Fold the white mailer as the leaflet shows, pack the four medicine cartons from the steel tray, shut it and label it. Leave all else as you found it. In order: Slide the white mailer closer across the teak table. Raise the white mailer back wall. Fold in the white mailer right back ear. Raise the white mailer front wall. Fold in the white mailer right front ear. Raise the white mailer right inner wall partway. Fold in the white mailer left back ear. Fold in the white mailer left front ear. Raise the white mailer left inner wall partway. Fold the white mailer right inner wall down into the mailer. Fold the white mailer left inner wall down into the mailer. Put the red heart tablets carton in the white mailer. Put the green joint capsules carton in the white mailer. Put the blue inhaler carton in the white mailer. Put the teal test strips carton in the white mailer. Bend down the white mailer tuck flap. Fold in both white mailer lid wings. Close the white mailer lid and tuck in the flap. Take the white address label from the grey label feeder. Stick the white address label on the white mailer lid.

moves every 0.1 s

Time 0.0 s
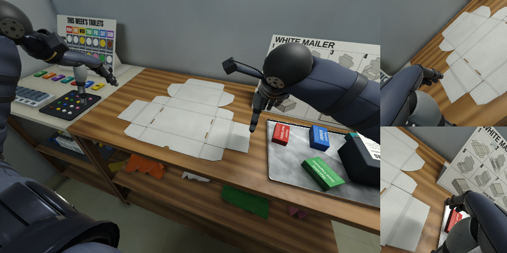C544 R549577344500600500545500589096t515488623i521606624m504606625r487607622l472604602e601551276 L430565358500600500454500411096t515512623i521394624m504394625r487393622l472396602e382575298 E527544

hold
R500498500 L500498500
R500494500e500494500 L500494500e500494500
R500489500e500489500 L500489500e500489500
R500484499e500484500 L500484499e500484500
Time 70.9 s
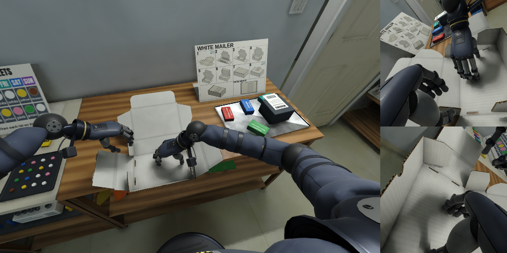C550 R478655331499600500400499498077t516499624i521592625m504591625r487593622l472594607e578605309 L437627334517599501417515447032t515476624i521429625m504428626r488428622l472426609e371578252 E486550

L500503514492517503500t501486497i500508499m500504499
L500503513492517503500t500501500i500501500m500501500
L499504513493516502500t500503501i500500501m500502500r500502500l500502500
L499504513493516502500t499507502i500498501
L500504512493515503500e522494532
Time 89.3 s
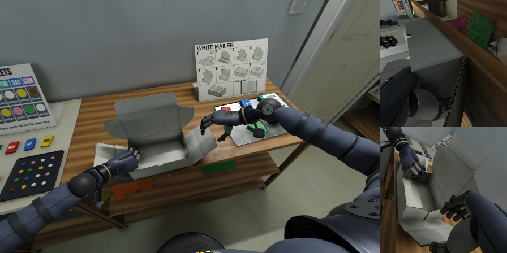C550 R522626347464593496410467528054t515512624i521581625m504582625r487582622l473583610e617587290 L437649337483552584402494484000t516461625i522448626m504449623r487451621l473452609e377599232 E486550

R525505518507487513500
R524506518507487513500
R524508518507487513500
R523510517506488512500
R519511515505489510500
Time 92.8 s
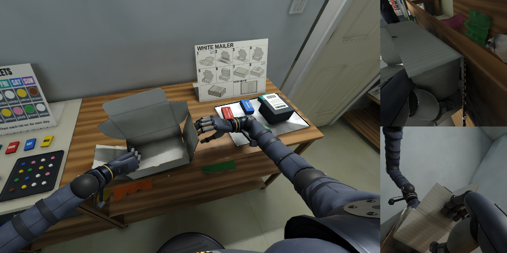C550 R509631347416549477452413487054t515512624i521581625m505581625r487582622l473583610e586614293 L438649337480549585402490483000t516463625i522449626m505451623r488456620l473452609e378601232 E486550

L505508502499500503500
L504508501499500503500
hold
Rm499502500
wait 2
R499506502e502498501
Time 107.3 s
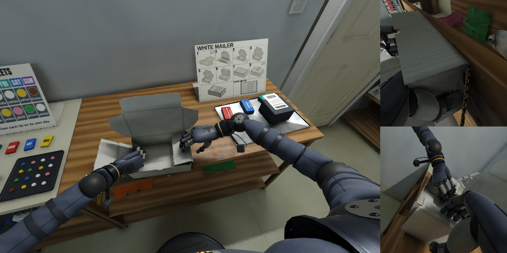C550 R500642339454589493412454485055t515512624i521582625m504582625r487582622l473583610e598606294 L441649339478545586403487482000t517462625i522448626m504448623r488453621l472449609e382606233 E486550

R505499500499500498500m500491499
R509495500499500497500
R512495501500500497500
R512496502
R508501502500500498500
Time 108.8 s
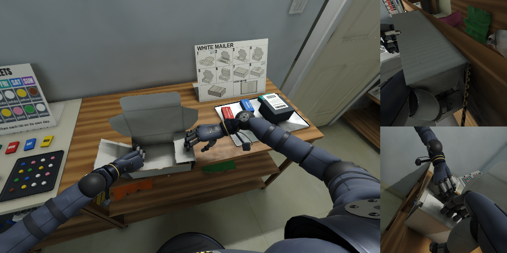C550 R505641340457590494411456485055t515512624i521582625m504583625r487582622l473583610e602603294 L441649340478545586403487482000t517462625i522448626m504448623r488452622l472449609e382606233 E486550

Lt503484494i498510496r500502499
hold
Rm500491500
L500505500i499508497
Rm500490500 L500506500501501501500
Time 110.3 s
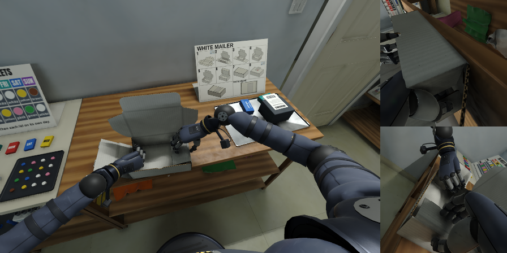C550 R494641339482598499403482484042t516520624i521577625m504576623r487575622l473577610e593601305 L441649340478544587403486482000t516462625i521448626m504448623r488453621l472449609e382606233 E486550

R497516499502500480500
R498521500502500479500t500506499i500495500m500498503r500496500l500495500 L499507500
R502526500501500481500t500508499i500494500
R504526501500500485500
R502509502501500492500i500497500m500496500r500496500l500497500
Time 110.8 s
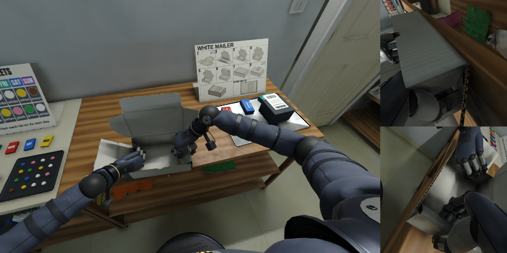C550 R495649338511599502402511484033t516525624i521573625m505573625r487571622l473573610e585599311 L441649339478545587403486482000t517462625i521448626m504448623r488453621l472449609e382606232 E486550

Rt500504499i500496499m500495499r500496500l500496500
Rt500505499i500495499m500495499r500496500
Rt500506499i500495499m500495499r500497499l500497500
Rt500507499
Rt500508499i500496500m500496500r500497499
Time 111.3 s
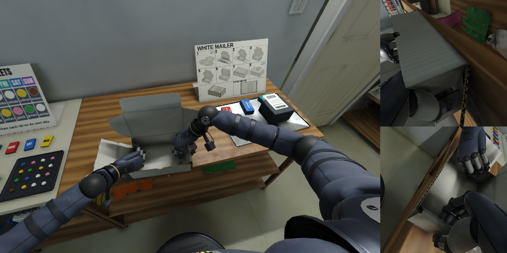C550 R495649338512599502402512484027t516527624i521569625m504569625r487567621l473568610e584599311 L441649339478545587403486482000t517462625i521448626m504448623r488453621l472449609e382606232 E486550

Rt500510498i500496500r500499500l500498500
Rt500511497i500495499m500495499r501499500
Rt501511497i500494499r501499500l500497500
Rt500508498i500496499
Rt500505499i500499500
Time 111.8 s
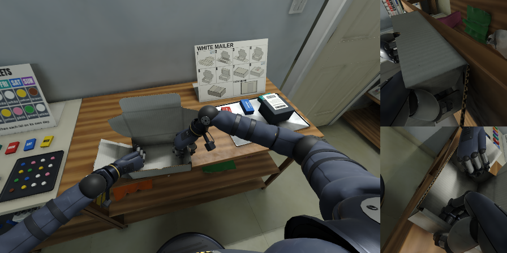C550 R495649338512599502402512484021t516529623i521565624m504565624r488565621l473565610e584599311 L441649339478545587403486482000t517462625i521448626m504448623r488453621l472449609e382606232 E486550

R498500500t500503500i500501500m500499500
Rt501510498i499497500m500497500r500499500
R500501500499500501500t502518494i499493498m500495498r500498500
R501501500499500503500t502520494i499492498m500495498
R502500500499500504500t502521493i500491498m500494498r500498499l499498500
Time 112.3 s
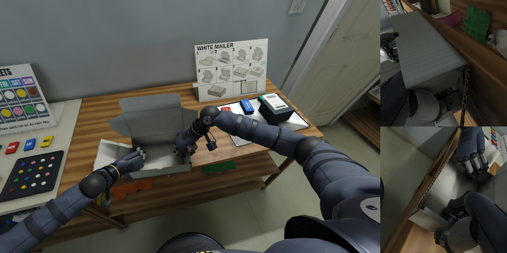C550 R496649338510599502402510484016t515532623i520562624m504563624r488564621l473565610e585599311 L441649339478545587403486482000t517462625i521448626m504448623r488453621l472449609e382606232 E486550

R501499501499500506500t502520494m500495499r500498499
R501498501499500509500t502519493i500493498m500495499l500497500 L498506500502500500500
R501498500498500512500t502519493i500492498m500494499l500497500
R502498500498500513500t502519493i500491497m500494498
R501499500498500511500t503519493i500492497m500494498r500499500l500498500
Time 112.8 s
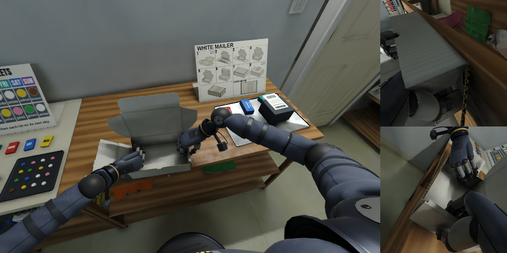C550 R498648339491600499402491485004t515539622i521558624m504559624r488562620l472561610e592600306 L441649339478544587402486483000t517462624i521448626m504448623r488453621l472449609e382606232 E486550

R500499500499500505500t503520492i499490496m500493497l500497500
R499500500500500499500t503521491i499489496m500491497
R498500501501500496500t503522490i499487495r500499500l501496499
R498501501501500494500m501490496l501496499
R497502500501500491500t503522491i500488496
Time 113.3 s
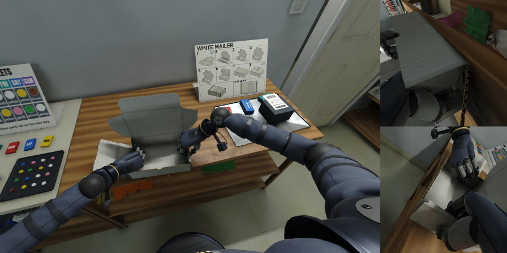C550 R498649339496600499401496484004t515539622i520558624m504558624r488560620l472558610e591600306 L441649339478544587402486483000t517462624i521448626m504448623r488453621l472449609e382606232 E486550

R497503500502500490500t503523490r500499500
R497504500502500490500
R498505500501500491500
R498506500501501492500t503525488r500499500l499500500
R499508500500501494500l500499500
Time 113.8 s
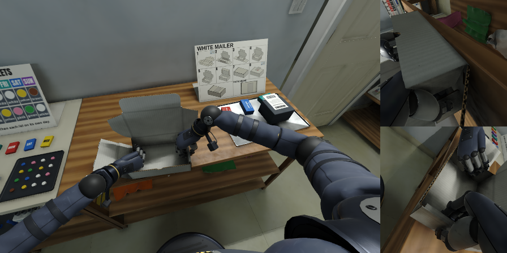C550 R497649339511599502402511485004t516538623i521557624m505557624r488559620l473557609e586599311 L441649339478544587403486482000t517462624i521448626m504448623r488453621l472449609e382606232 E486550

R499508500500500497500
R500509500
R500510500
hold
Ri499489495m500495498r500499500l500501500 Lt502485495i499510496
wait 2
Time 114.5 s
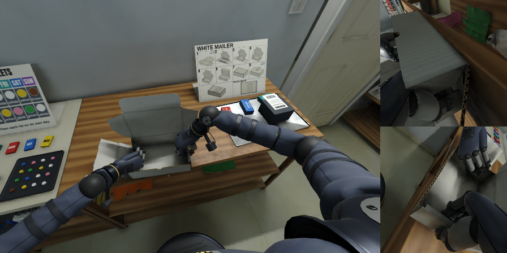C550 R497650339513599503402513485003t516537623i521556623m505556623r488558620l473556609e585599311 L441649340478544587403486482000t517462625i521448626m504448623r488453621l472449609e382606233 E486550

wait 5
Rt501514495i499495498m500497499
R501508501t500501500i500499500m500499500
R501507501t500499500i500501500m500501500l500501500
R501506501
hold
R501501500i500499500
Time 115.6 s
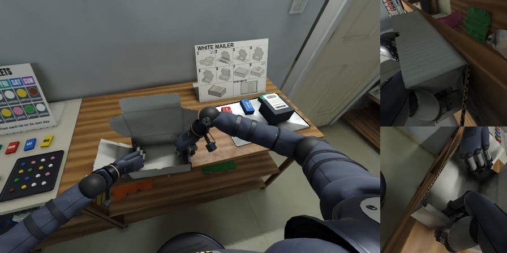C550 R497651338513599502402514485007t516535623i521557623m505558623r488558620l473558609e585599311 L441649339478544587403486482000t517462625i521448626m504448623r488453621l472449609e382606232 E486550

Rt500499501i500505502m499504502r499501501l500503500
Rt500503500i500503501m499502502r499499501l500501500
Rt500508498i499500500m500501501
Rt501509497i499497499r500499500
Rt500506498m500498499
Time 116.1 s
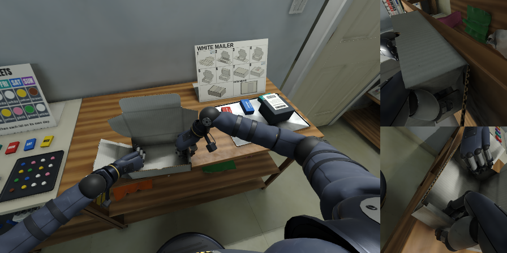C550 R497651338514599503402514484007t515537623i520559624m504560625r487558622l473559609e585599311 L441649339478544587403486482000t517462625i521448626m504448623r488453621l472449609e382606232 E486550

R499500501t500502500i500499500m500499500r501499500l500499500
Rt500501500
R498500501t500501500i501500500
Rt500501500
Rt500501500i500501500
Rt500501500m500501500
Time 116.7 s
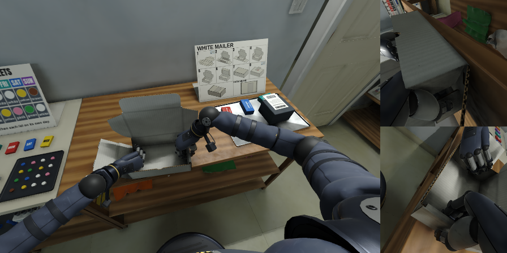C550 R497651338514599502402514484009t515535624i521560625m504560625r488558622l473558609e585599311 L441649339478544587403486482000t517462625i521447626m504448623r488453621l472449609e382606232 E486550

Rt499500500
hold
R500501503504500504500i500501501m500499500
R500502505509499509500
R501503507511499511500t500501500
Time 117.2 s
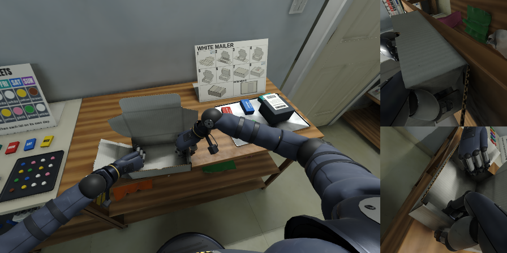C550 R497651340507599509402508485012t515534624i521561625m504560625r488559622l473558609e588600309 L441649339478544587403486482000t517462625i521448626m504448623r488453621l472449609e383606232 E486550

R501503508512500510500
R499502509514500508500
R499502510515500506500
R499502511516500503500
R499502511517500502500
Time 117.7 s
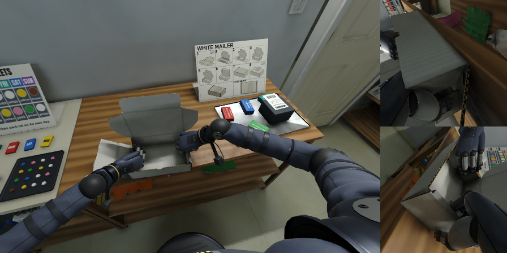C550 R496652345494595532401499485012t515534625i521561626m504560625r488559622l473558609e594602302 L441649339478544587403486482000t517462625i521448626m504448623r488453621l472449609e382606232 E486550

R498502509517500502500
R498502508517500502500
R499502508516500502500
R499502506514500502500
R499502504508500501500t499500500
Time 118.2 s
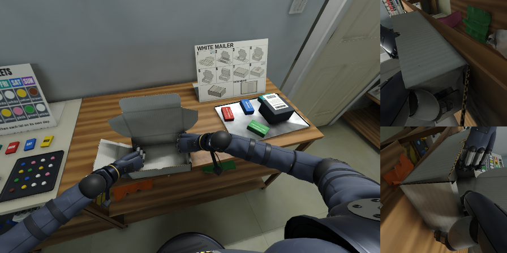C550 R495652350490578562401500484012t515534625i521561626m504560625r488559622l473558609e596606296 L441649339478544587403486482000t517462625i521448626m504448623r488453621l472449609e382606232 E486550

hold
hold
R500501501500501500500r499500500
Lt502486495
R500501501500500500500
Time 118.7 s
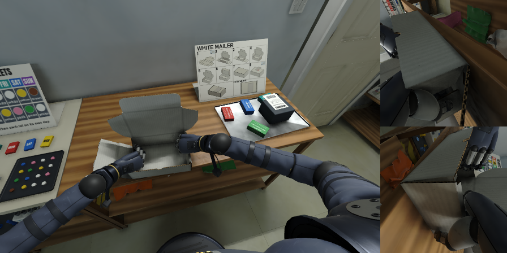C550 R495652351490577564401500485012t515533625i521562626m504560625r487559622l473558609e596607295 L441649339478544587403486482000t517462625i521448626m504448623r488453621l472449609e382606232 E486550

Rt501503499i500499499r500499500
Rt501509497i500496498m500498499r501498499
R500501502t502516494i500492497m500496498r501497499
Rt503523490i500488496m500493497r501496498
Rt503526488i499488496m500493497r500496498
Rt503526488i499489496r500495498
Rr500496499l500499500
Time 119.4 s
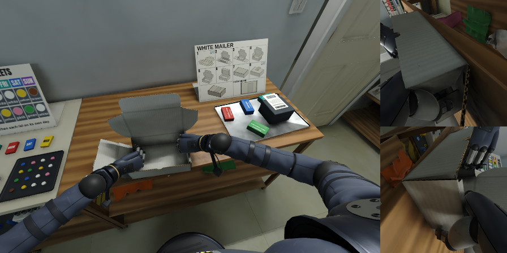C550 R495652351490577564401500485004t515538623i520557624m504558624r487557621l473558609e596607295 L441649339478544587403486482000t517462625i521448626m504448623r488453621l472449609e382606232 E486550

R498501500501500501500t503525489
R498503500502500501500t503523490i500491497
R498504499502500501500t503521491i500492497m500495498l500498499
R498506499503500501500t502519493i500493498m500496499
R498508499503500500500t502518493i500494498
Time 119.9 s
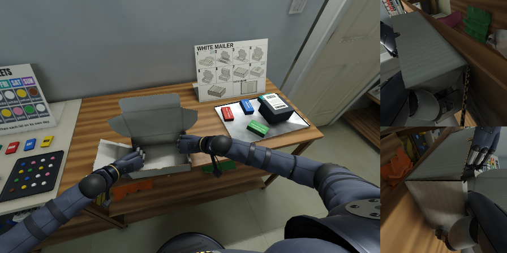C550 R495653351489574567401500484004t515538623i521557624m504557624r487557622l472557609e596608294 L441650339478544587403486482000t517462625i521447626m504448623r488453621l472449609e382606232 E486550

R499508499503500500500t503521491i500493497
R499509500t504527487i499490496m501495497r501495498
Rt504528487m501494497
hold
Ri500488496r500496499
Ri500488495
hold
